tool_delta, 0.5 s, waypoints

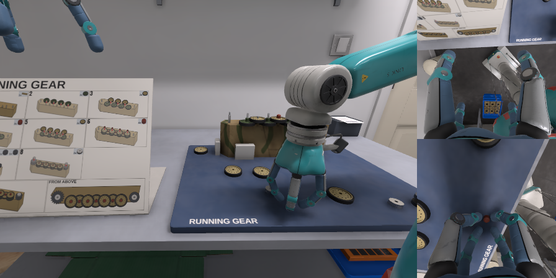R 167 236 280, 0 100 -1, -49 -1 -87, 25, tips 0 -19 123, 19 0 123, 0 19 123, -19 0 123. L -193 -35 190, 0 100 0, 73 0 68, 126, tips 0 73 123, 73 0 123, 0 -73 123, -73 0 123. Base. Head -43 21. Camera 1077, 0 36 93, 100 0 0

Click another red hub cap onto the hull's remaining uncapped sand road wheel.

R501499511500500500501t500500500i501500500m500500500r500500500 L500500500 B500500500
